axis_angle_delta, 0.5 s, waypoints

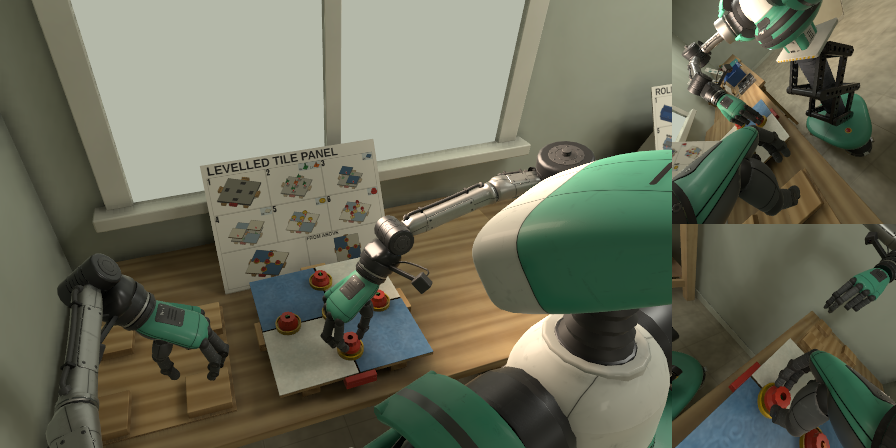R 397 61 86, -1 -2 -100, 2 100 -2, 25, tips 15 25 124, 24 63 125, 6 67 125, -10 41 60, -22 41 54. L 438 340 157, 1 1 -100, 44 90 1, 42, tips 15 -18 124, 24 -75 126, 6 -75 125, -10 -40 66, -21 -39 60. Base. Camera -77 410 798, 66 -45 -60, -56 -83 0

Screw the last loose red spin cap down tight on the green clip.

right position: 0.1 0.0 -0.1; rotation: 0.00 -0.02 -1.00 46.5; gripper: 1.1; thumb: 0.1 1.5 -0.4; index: -0.2 -0.8 -0.3; middle: 0.0 -1.0 -0.4; ring: 0.0 0.1 -0.2; little: 0.0 0.1 -0.2
left position: 0.0 0.0 0.0; rotation: -0.11 0.98 -0.14 0.5; gripper: 4.1; thumb: -0.1 0.0 0.0; index: 0.0 0.0 0.0; ring: 0.0 -0.1 -0.1; little: 0.0 0.0 0.0
base: 0.0 0.0 0.0
